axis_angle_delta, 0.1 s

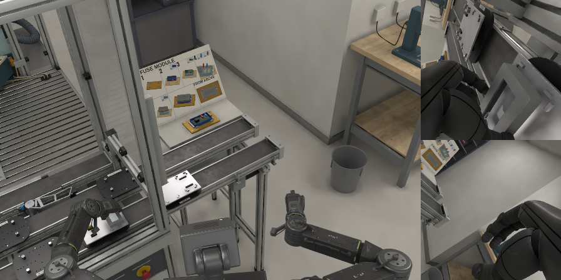R 523 -296 190, 57 -28 -78, 81 4 58, 26, tips 13 20 104, 20 58 105, 5 59 105, -8 33 55, -18 33 50. L 645 398 62, 37 21 -91, -49 87 0, 32, tips 13 -9 104, 13 -72 106, 6 -36 58, -9 -34 52, -18 -33 47. Base. Camera -473 -14 1420, 75 0 -67, -5 -100 -6

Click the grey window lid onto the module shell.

right position: 0.0 0.0 0.0; thumb: 0.0 0.0 0.0; middle: 0.0 0.0 0.0; ring: 0.0 0.0 0.0; little: 0.0 0.0 -0.1
left position: -0.1 -0.1 2.7; gripper: 1.8; thumb: 0.1 -1.9 -0.3; index: 0.1 1.9 -0.2; middle: 0.0 0.0 -0.2; ring: 0.0 0.0 -0.2; little: 0.0 0.0 -0.2
base: 0.0 0.0 0.0
